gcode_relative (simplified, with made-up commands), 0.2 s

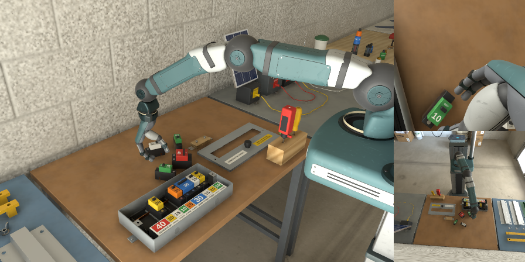R 658 146 908, -54 -28 -80, 71 36 -61, 56, tips 15 11 124, 21 82 125, 4 82 125. Base. Camera -67 855 1588, 53 -68 -50, -78 -62 2

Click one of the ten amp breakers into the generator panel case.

G91 G1 X0.0 Y0.7 Z-15.4 A0.0 B0.0 C0.0 S56.2
